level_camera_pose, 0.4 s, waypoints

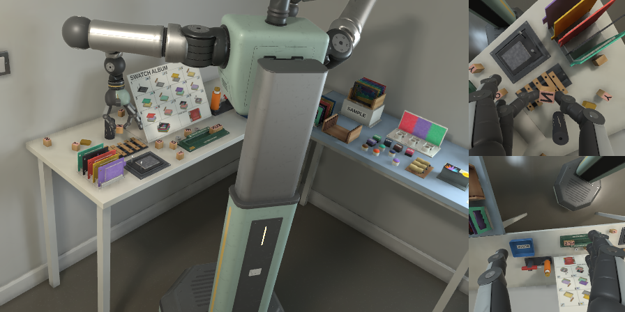R 283 709 1830, 0 100 0, -66 0 -76, 126, tips 0 -75 145, 23 74 147, 0 74 147, -23 74 147. L -304 938 1577, 12 98 -15, -98 9 -18, 21, tips 0 20 144, 23 -79 144, 0 -18 146, -23 -78 145. Base. Camera 1074, 8 54 84, 99 -15 0
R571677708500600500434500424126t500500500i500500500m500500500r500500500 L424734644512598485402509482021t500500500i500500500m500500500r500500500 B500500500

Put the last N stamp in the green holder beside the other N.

L448738660507598483401509508006t500491497i500501500m500514495
